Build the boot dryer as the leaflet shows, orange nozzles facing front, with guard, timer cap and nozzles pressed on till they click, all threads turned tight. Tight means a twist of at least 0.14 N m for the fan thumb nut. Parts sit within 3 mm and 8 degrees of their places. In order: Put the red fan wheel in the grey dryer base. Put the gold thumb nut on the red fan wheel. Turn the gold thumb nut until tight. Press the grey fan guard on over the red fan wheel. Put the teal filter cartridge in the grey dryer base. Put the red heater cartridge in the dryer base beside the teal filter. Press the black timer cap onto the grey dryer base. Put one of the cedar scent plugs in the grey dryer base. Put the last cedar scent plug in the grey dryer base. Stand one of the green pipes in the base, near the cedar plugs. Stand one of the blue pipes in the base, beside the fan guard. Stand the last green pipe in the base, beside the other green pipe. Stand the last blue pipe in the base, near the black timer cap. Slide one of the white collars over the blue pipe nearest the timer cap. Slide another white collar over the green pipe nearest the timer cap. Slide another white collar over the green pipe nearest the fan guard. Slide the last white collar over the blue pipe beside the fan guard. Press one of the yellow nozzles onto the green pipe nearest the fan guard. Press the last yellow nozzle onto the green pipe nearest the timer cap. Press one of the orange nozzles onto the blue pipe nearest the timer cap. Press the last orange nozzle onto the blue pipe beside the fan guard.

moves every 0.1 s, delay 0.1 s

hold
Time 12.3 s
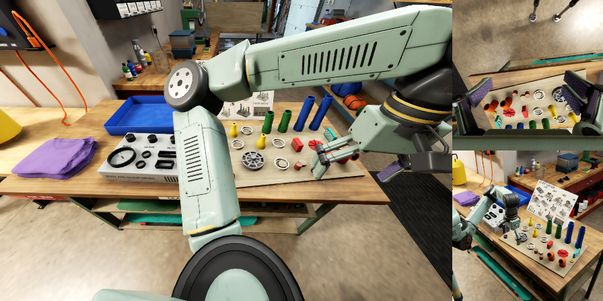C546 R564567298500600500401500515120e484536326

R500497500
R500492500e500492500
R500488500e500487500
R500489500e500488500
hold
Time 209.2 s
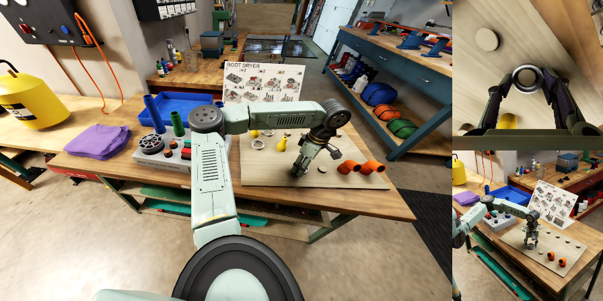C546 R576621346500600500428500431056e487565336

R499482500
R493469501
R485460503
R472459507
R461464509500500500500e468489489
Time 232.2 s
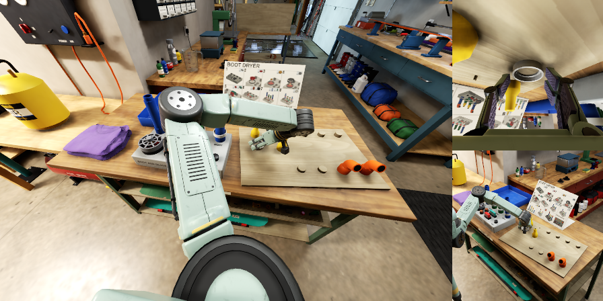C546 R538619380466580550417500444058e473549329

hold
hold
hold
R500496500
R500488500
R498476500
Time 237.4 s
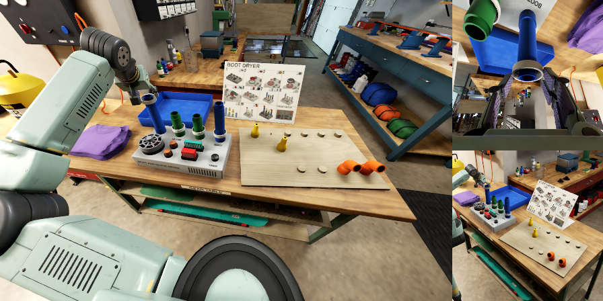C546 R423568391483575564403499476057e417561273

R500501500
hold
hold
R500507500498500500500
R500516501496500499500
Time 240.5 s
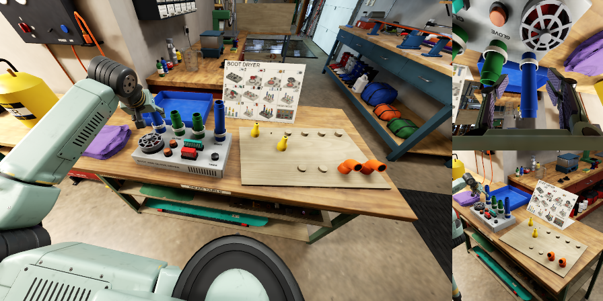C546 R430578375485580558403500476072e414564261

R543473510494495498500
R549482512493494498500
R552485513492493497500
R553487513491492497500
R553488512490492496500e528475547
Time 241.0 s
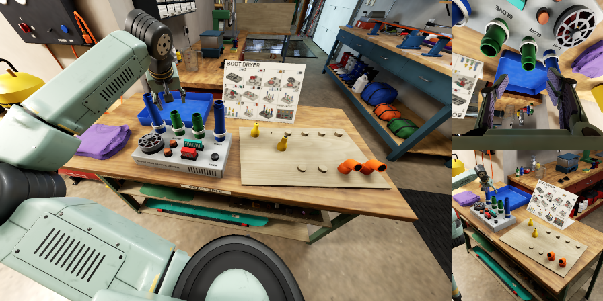C546 R458566382483589543407500463072e424547281

R553488512490492496500
R552488512491492496500
R554488512491492495500
R553488512491492495500
R552489512491491495500
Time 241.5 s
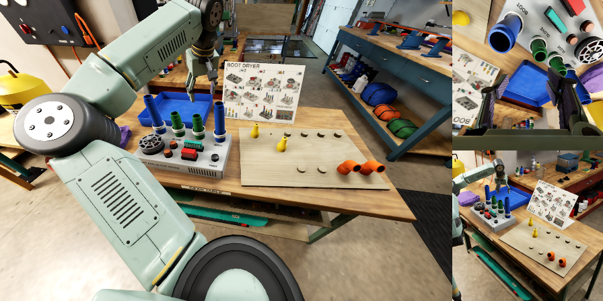C546 R483562387485595526413500451072e443538303

R552490512491491494500
R551498512492492494500
R550510512493493494500
R546523511493494495500
R543532510494494495500
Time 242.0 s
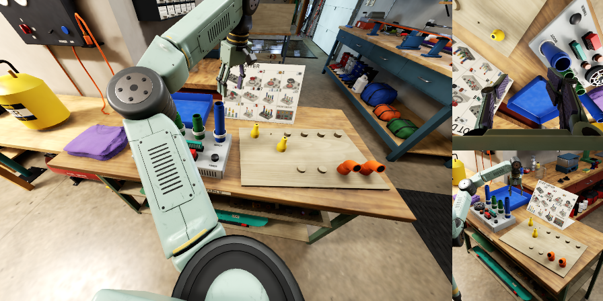C546 R509564394492599509421500439072e465537320

R540537509495494496500
R539540509496495496500
R538540509497496496500
R537541509497496496500
R531540508498497497500
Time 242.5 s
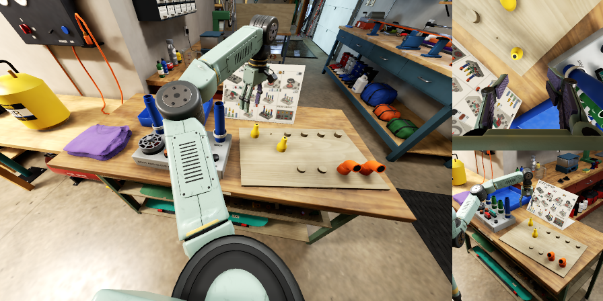C546 R530584398499600501427500432072e477548330

R522541506
R513536503
R505526501
R501513500
R499506500
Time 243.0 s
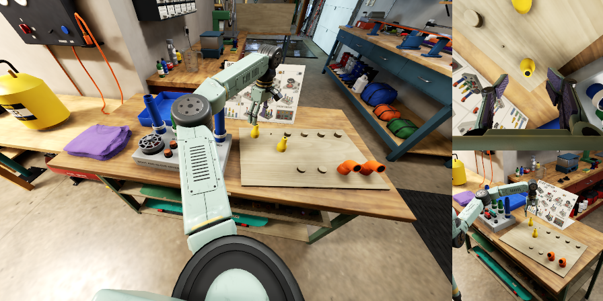C546 R536600400500600500428500431072e479556333

hold
hold
R500499500
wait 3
R500499501
hold
hold
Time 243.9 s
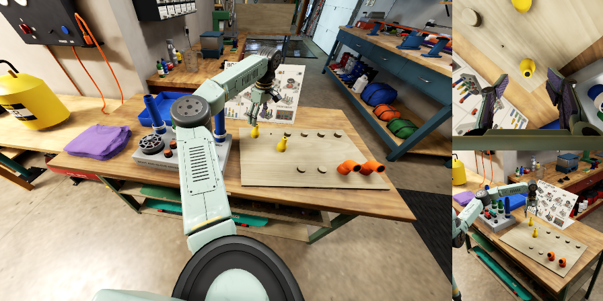C546 R536600400500600500428500431072e479556333

hold
R500507500500500500470
R501515500
R501523500
R500527500
R500525499
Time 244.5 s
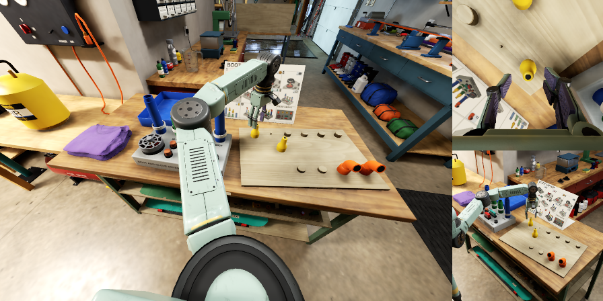C546 R536607400500600500428500431053e477560333

R500517500
R500508500
R500503500
hold
hold
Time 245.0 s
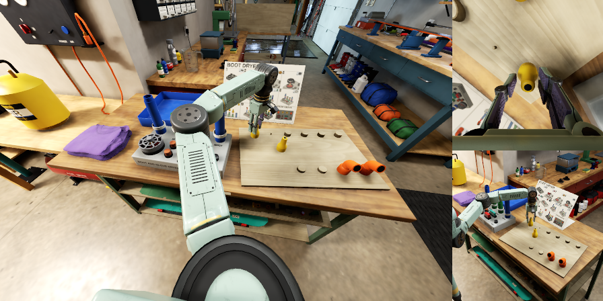C546 R536613400500600500428500431042e476562333

R500499500500500500476
hold
hold
hold
hold
hold
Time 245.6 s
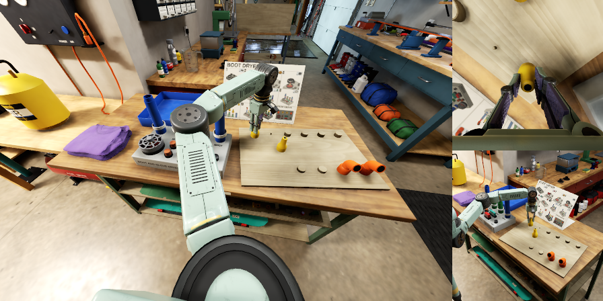C546 R536613400500600500428500431025e476562333

hold
R500500500500500500492
R500499500
R500492500
R499483500
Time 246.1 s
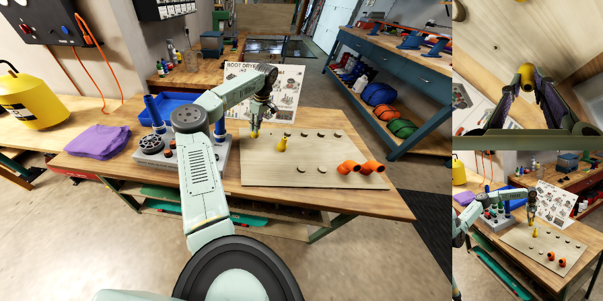C546 R536613400500600500428500431023e476562333

R494470500
R487460501500498500500
R475456501500494500500
R464459502499490500500
R457461502499487500500
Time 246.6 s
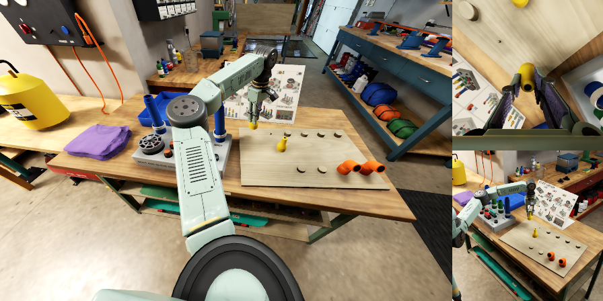C546 R529595401500600500432500427023e474553330

R456462502500485500500
R455467502500483501500
R453470502500482501500
R453476502500481500500
R454481501500481500500
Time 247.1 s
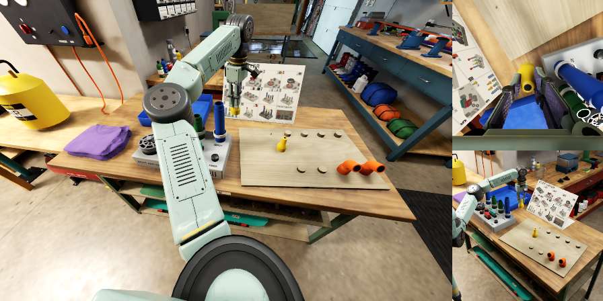C546 R505577402500600500456500410023e467544324

R455486498500481501500
R455489496500480501500
R455491493500480500500
R456492491500481500500
R456492488500481500500
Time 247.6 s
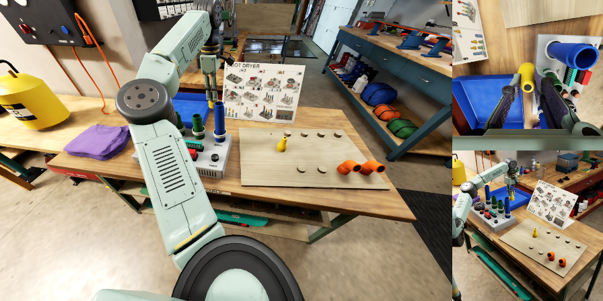C546 R479570399500600500494500400023e457541317

R455492486499481501500
R454491484499481500500
R453490483500481500500
R451490481500481500500
R451491481500483501500
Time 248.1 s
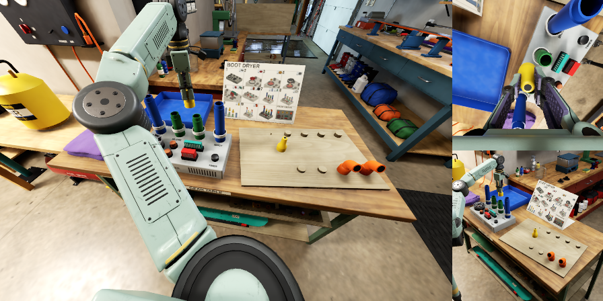C546 R454565390500600500529500404023e447539307

R457498484500488501500
R468507488500494500500
R483514494499498500500
R492516498
R499510500
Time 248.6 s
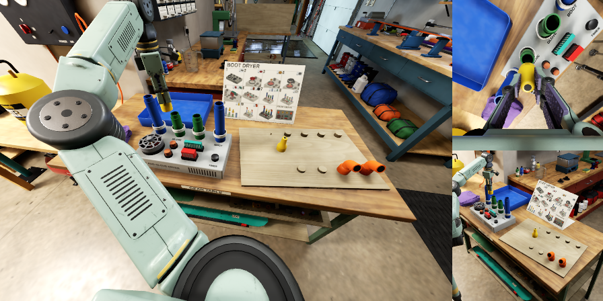C546 R440568385500600500540500408023e440540301

hold
hold
hold
hold
hold
R504501502
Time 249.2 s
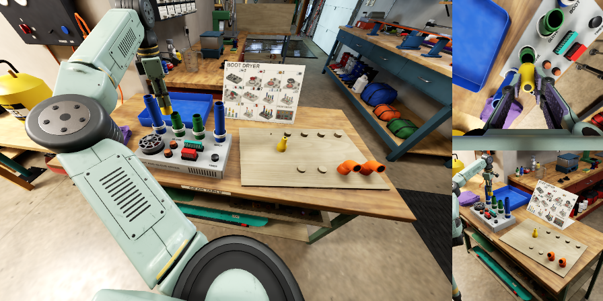C546 R440570385500600499540500408023e439541301

R508502504501499500500
R512502505
R511503505
R509506504
R506510503
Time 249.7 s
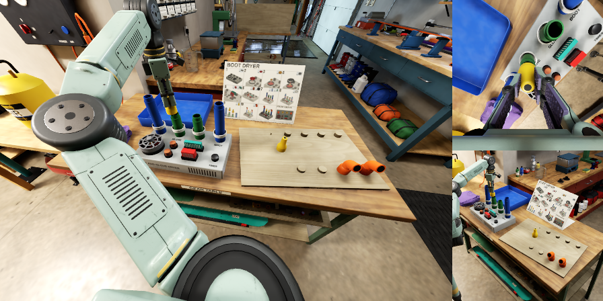C546 R445571387500600500541500409023e440541303

R503511502
R501509501
R500505500
hold
hold
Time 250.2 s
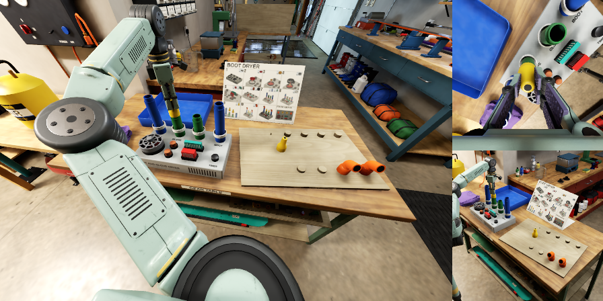C546 R446574388500600501540501409023e439543303

R500508500
R500513500
R500516500
R500516500
R500519501
R499521501
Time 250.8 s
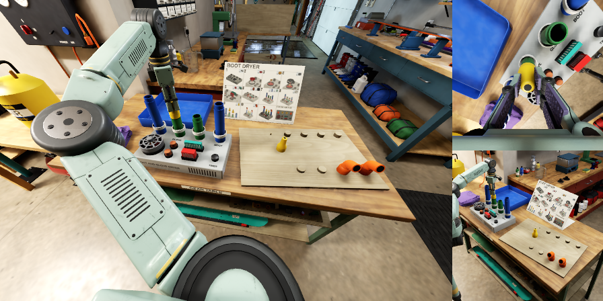C546 R446577388499600502541502409023e438544302

R499519501
R500521501
hold
R500520501
R499515501
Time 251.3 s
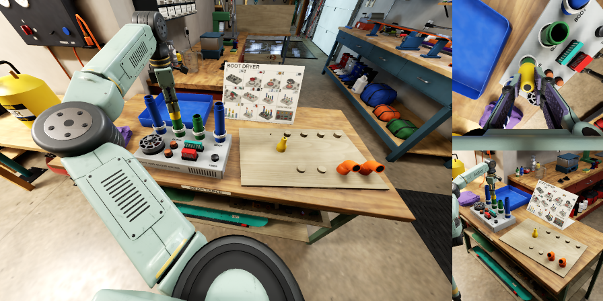C545 R446577388499600502541502409023e438544302

R499510501
R500508500
R500508500
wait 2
R500504500498501499518
R500501500
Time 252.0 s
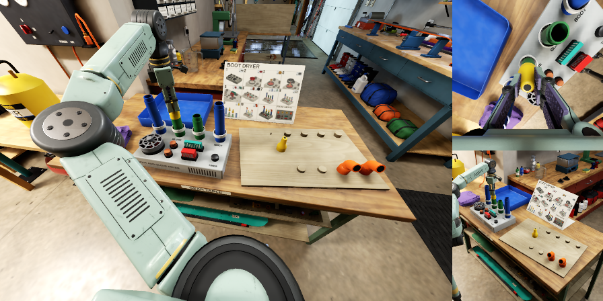C546 R446577388500600501540501408023e438544302

R500500500
R500499500
R500492500
R501482500
R504467499
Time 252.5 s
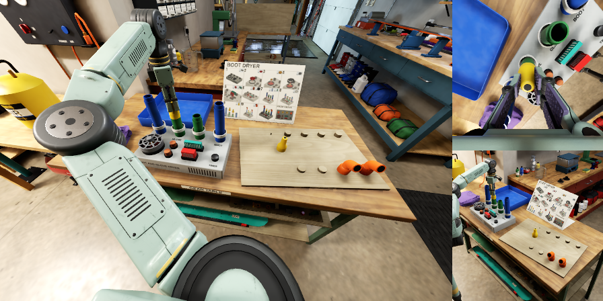C546 R446574388500600500540500408028e440542303

R509459498
R522462497
R536473497
R547490496500502501500
R554502495
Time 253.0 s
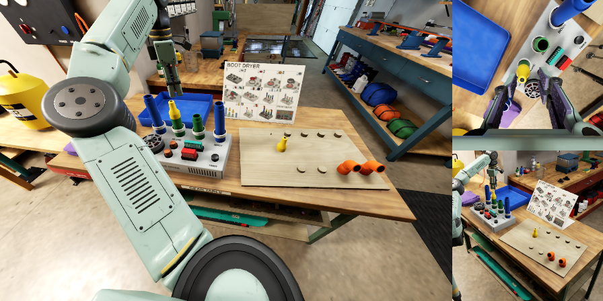C546 R457558387500600500540500408042e447534305

R556506494500502500500
R557503494500503499500
R558500494500503499500
R557499494499503499500
R556505494499503500500
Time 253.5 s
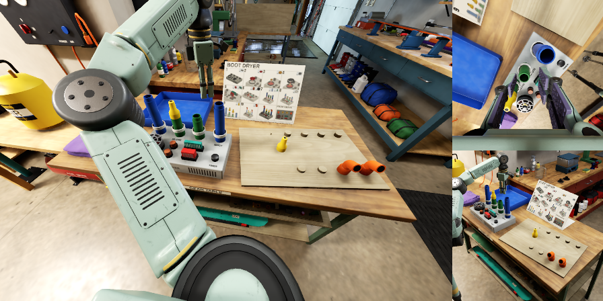C546 R487559384500600500535501406042e453533309

R555513494500503500500
R554520495500503499500
R552522495500503499500
R553524495
R552525494500502500500
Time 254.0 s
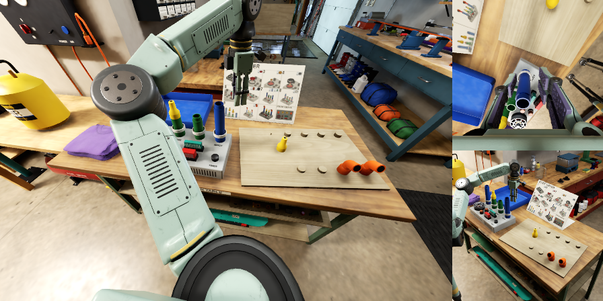C546 R515567381499600500530500405042e461535316

R552525494500503499500
R553525495500503499500
R551524495500502499500
R553525495500502500500
R552526495500502500500
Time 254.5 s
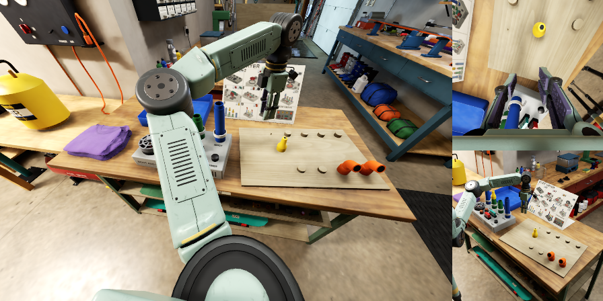C546 R543580378500600500526500403042e475540325

R549526495501502499500
R540531496
R528534497
R515531498500500500500
R504521499
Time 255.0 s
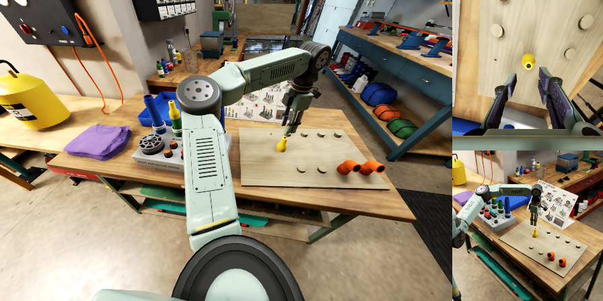C546 R564596376500600500524500403042e486546331

R500510500
R499503501
hold
hold
R500506500
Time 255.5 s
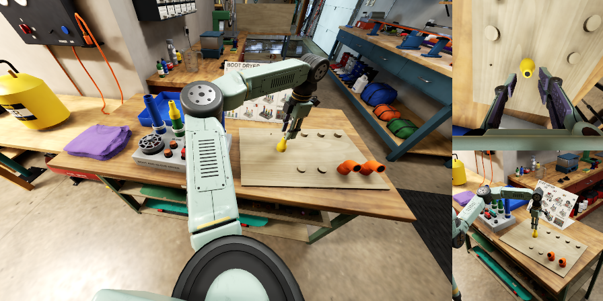C546 R564600376500600500524500403042e486547332

R500514500
R500523500
R500527500
R500524501
R500517500
